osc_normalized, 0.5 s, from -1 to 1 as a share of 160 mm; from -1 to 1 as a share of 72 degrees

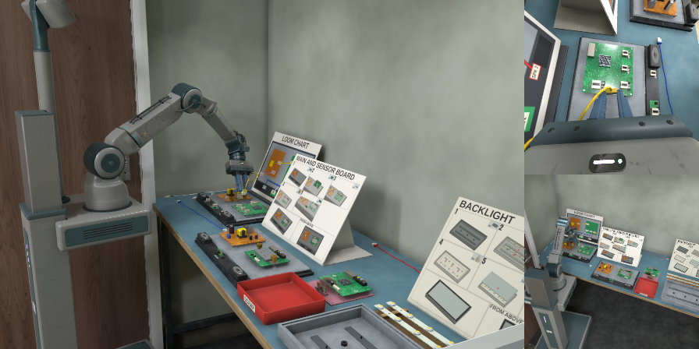R 620 15 911, -15 -57 -81, -98 2 17, 19. Base. Camera -392 -1655 1431, 54 81 -23, 83 -55 0

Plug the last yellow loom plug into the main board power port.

[0.134, -0.139, -0.061, -0.077, -0.100, -0.068, 1.00, 0.000, 0.000, 0.000]
